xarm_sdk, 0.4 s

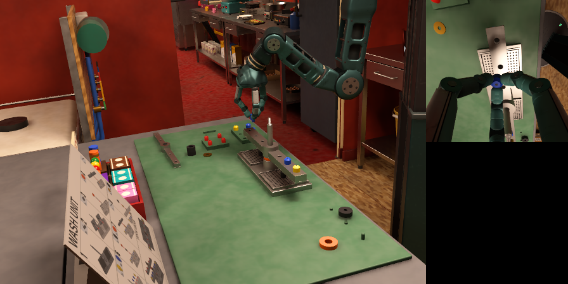R 395 60 1042, 2 0 -100, -99 17 -2, 13, tips 0 -15 151, 13 7 152, -12 7 152. Base. Camera 184 1394 1487, 24 -90 -37, -97 -22 -9
arm.set_servo_cartesian([394.7, 60.0, 1042.4, -178.8, 0.4, -99.8])
arm.set_gripper_position(74)
arm.move_thumb(0.0, -15.3, 151.3)
arm.move_index(12.8, 7.4, 151.6)
arm.move_middle(-12.3, 7.1, 151.6)
base.move(0.0, 0.0, 0.0)

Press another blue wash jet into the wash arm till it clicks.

arm.set_servo_cartesian([377.1, 158.9, 1067.5, -178.0, 0.9, -87.0])
arm.set_gripper_position(0)
arm.move_thumb(0.0, -1.5, 144.4)
arm.move_index(-5.1, -3.6, 140.6)
arm.move_middle(5.7, -3.9, 140.6)
